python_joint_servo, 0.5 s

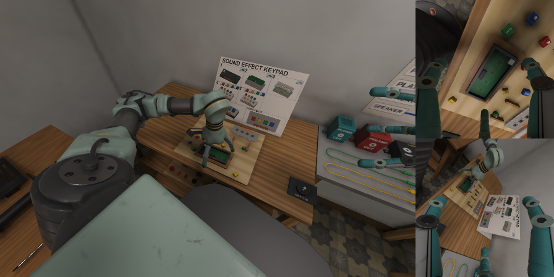R joints 69 46 -39 106 141 -89 61, 479 -107 341, 6 87 -49, 90 16 40, 142, tips 0 -82 147, 71 41 147, -71 41 147. L joints 60 53 -65 126 -148 124 93, 394 248 58, 1 -1 -100, 35 94 0, 142, tips 0 82 147, 70 -41 147, -71 -41 147. Torso joints 298. Base. Camera 87 47 569, 51 39 -76, 60 -80 0
right.servo_j([1.210, 0.803, -0.677, 1.851, 2.461, -1.551, 1.073])
right.gripper.move(0.142)
right.move_thumb(0.000, -0.082, 0.147)
right.move_index(0.071, 0.041, 0.147)
right.move_middle(-0.071, 0.041, 0.147)
left.servo_j([1.046, 0.924, -1.129, 2.191, -2.583, 2.170, 1.624])
left.gripper.move(0.142)
left.move_thumb(0.000, 0.082, 0.147)
left.move_index(0.070, -0.041, 0.147)
left.move_middle(-0.071, -0.041, 0.147)
torso.move(0.298)
base.move(0.000, 0.000, 0.000)

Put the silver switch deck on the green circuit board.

left.servo_j([1.105, 0.853, -1.135, 2.018, -2.591, 2.189, 1.621])
left.gripper.move(0.105)
left.move_thumb(0.000, 0.063, 0.147)
left.move_index(0.049, -0.028, 0.147)
left.move_middle(-0.051, -0.030, 0.147)
